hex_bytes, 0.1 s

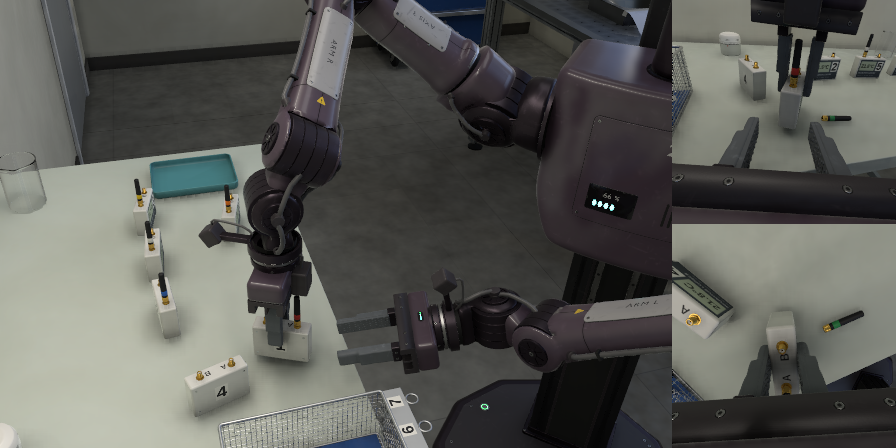R -73 635 679, -1 100 0, 18 0 98, 24. L 21 645 667, -98 21 -1, -1 0 100, 50. Camera 692, 1 56 83, 100 -1 0

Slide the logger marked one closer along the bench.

7CA7E98328078057A1FF480880386E8008008008AC
